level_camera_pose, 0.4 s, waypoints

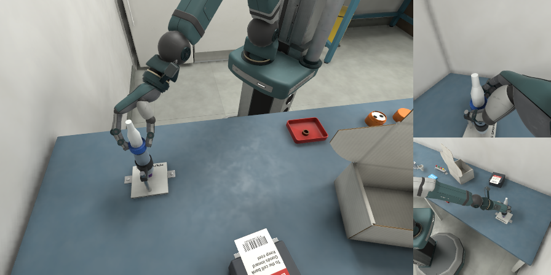R -162 415 318, 11 71 -69, -99 2 -14, 35, tips 15 21 125, 22 71 126, 4 71 125. Base. Camera 576, 0 78 63, 100 0 0
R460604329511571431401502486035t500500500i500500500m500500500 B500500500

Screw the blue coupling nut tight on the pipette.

R460604328516595473413501451046t500494500i499506500m500506500
